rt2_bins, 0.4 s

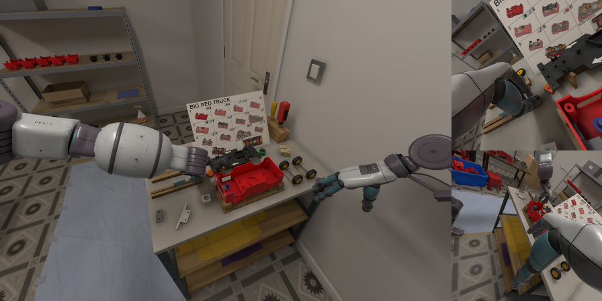R 533 -361 160, 0 0 -100, 29 96 0, 119, tips 21 -14 152, 30 130 154, 6 130 154. L 726 145 49, 6 3 -100, -91 -42 -7, 9, tips 22 -42 153, 33 -71 155, 9 -71 155. Base. Camera 194 2 663, 76 2 -66, 2 -100 0

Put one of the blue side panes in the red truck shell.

0 128 128 128 128 128 128 0 128 128 128 128 128 128 128 128 128 128 128 128 128 128 128 255 128 124 128 128 129 128 128 128 127 128 128 128
